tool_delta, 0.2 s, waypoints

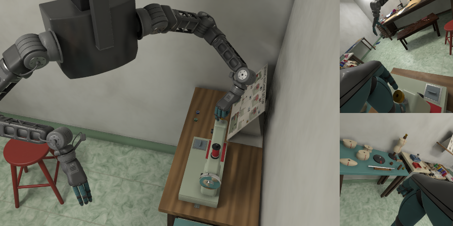R -315 1086 736, 0 100 0, 52 0 -86, 96, tips 15 -12 123, 21 106 124, 4 106 125, -13 107 122. L 263 1079 1138, 1 100 -2, 79 0 61, 22, tips 15 -21 124, 15 -72 126, 7 -43 73, -10 -41 65. Base. Camera 1355, 1 68 73, 100 -2 0

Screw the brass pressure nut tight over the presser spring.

R500500500500500500500 L499500501500500445501t500500500i500500500m500500501r500501500 B500500500
